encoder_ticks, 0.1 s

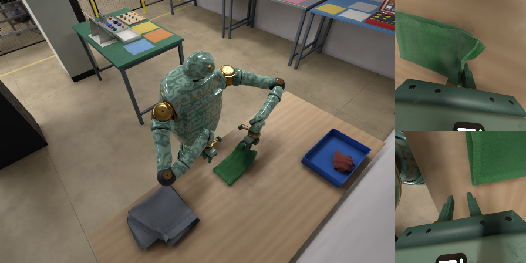R joints 70 37 -87 141 107 -122 51, 278 -121 882, 0 -1 -100, 100 4 0, 30. L joints 86 44 -101 121 95 -74 -80, 390 112 862, 1 -27 -96, -1 96 -27, 10. Torso joints 309. Base. Camera 838 -603 1975, -53 40 -75, 66 75 -6
2844,2468,1058,3647,3263,658,2630,30,3030,2549,896,3423,3133,1211,1138,10,309,0,0,2048

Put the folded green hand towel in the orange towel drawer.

2843,2468,1058,3647,3262,658,2629,30,3040,2585,927,3445,3168,1238,1099,5,309,0,0,2048
